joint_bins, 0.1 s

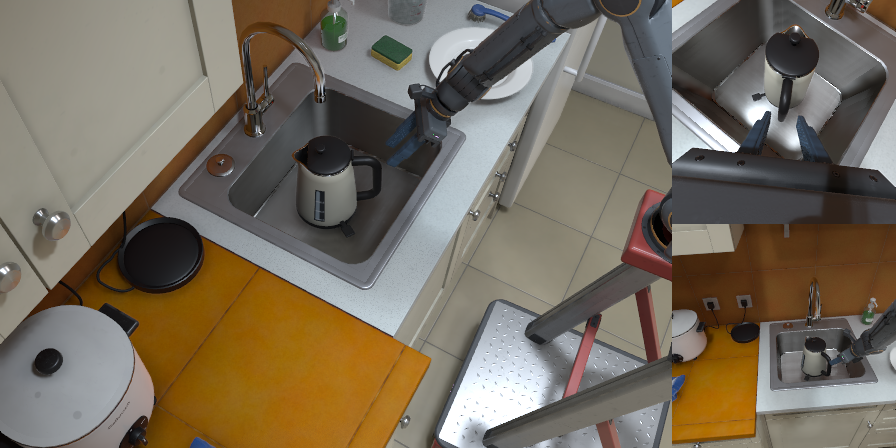R joints 14 34 118 -100 -20 -117, 627 -60 951, 46 24 -86, 46 -89 0, 48. Torso joints 732. Camera 279 930 2189, 25 -50 -83, -89 -46 1

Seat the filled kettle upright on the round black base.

127 132 126 134 129 123 95 128
